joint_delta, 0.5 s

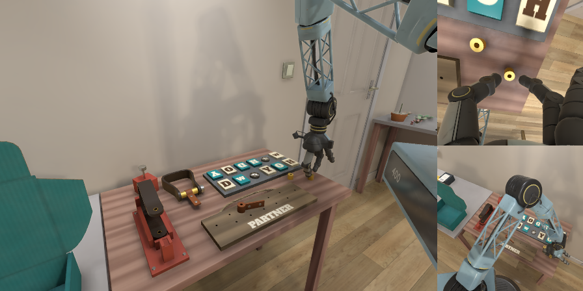R joints 43 53 -30 115 59 26 0, 275 -541 48, -2 -4 -100, -45 -89 4, 34, tips 0 -29 176, 30 122 159, 0 28 178, -30 122 159. Torso joints 572. Camera 335 353 497, 36 -85 -38, -92 -38 -2

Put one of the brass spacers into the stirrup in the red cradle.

R519517525496519477480499t500500500i500504496m500500500r500503497
